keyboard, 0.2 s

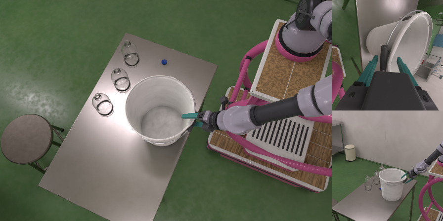R 69 1026 333, -59 76 26, -70 -65 31, 56. Camera 1971, -3 94 34, 100 3 0

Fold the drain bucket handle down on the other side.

> d9 r13 s4 z24
